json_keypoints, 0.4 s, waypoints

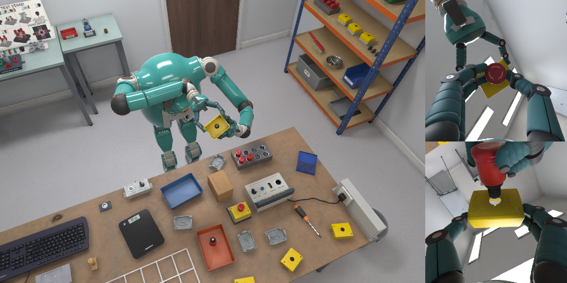R 534 37 541, 98 16 -10, -10 89 45, 87, tips 0 -53 146, 12 51 147, -12 51 147. L 510 71 468, 11 -71 70, 54 -54 -64, 27, tips 0 22 145, 12 -22 146, -12 -21 146. Base. Camera 1306 -321 1564, -53 25 -81, 41 91 1
{"right": {"points": [416.0, 17.9, 552.9, 539.0, -10.9, 517.1, 528.8, 83.9, 565.0], "thumb": [0.0, -52.8, 145.6], "index": [11.5, 51.0, 147.0], "middle": [-11.5, 51.0, 147.0]}, "left": {"points": [496.2, 156.1, 384.5, 522.7, 58.5, 453.2, 497.3, 83.8, 483.1], "thumb": [0.0, 22.2, 145.4], "index": [11.5, -22.1, 146.3], "middle": [-11.5, -21.1, 146.0]}, "base": [0.0, 0.0, 0.000]}

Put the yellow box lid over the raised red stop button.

{"right": {"points": [412.3, 19.6, 548.9, 534.6, -2.6, 516.4, 525.9, 78.9, 557.7], "thumb": [0.0, -36.0, 145.1], "index": [11.5, 37.6, 147.0], "middle": [-11.5, 37.7, 147.0]}, "left": {"points": [496.4, 155.9, 384.6, 518.9, 62.3, 458.0, 501.3, 79.7, 478.6], "thumb": [0.0, 7.5, 140.4], "index": [11.5, -9.6, 142.6], "middle": [-11.5, -11.8, 142.9]}, "base": [0.1, -0.1, 0.000]}
